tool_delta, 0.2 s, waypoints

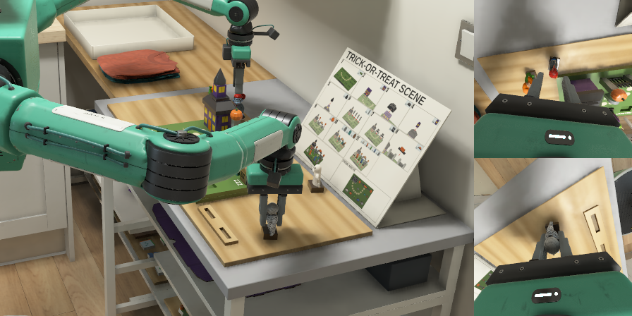R 113 858 1415, 0 100 0, -100 0 -9, 23. L 41 791 1988, 0 100 -1, 10 -1 -100, 40. Base. Camera 1709, 2 45 89, 100 -5 0

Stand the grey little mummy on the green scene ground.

R496503489500500499477 B500500500
